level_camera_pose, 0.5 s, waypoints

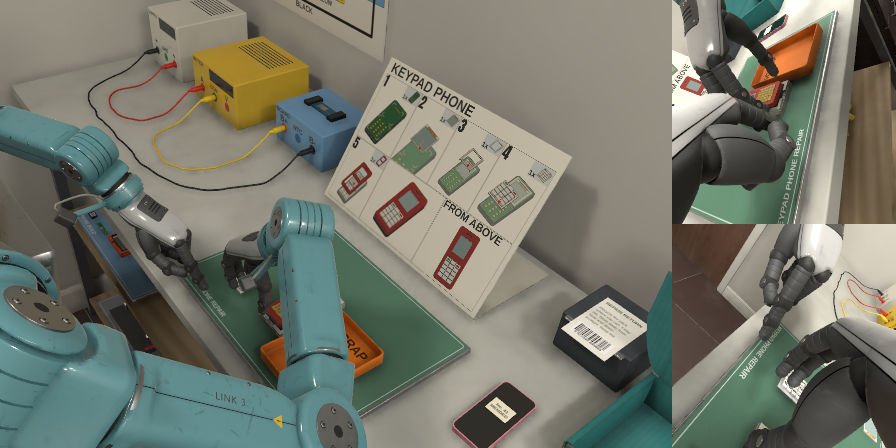R -106 713 732, -2 100 2, -63 -2 77, 55, tips 15 12 124, 21 82 125, 4 82 125. L -235 721 781, 4 100 0, -98 4 21, 0, tips 33 -78 95, 28 -106 124, 5 -40 64. Base. Camera 789, 2 62 79, 100 -4 0
R474678433498600502437498577055t500500500i500500500m500500500 L441680445504600500402504521000t500500500i500500500m500500500 B500500500

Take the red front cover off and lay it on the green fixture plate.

R474678433498600502437497577055m500500501 Li501496498m500501500 B585490462
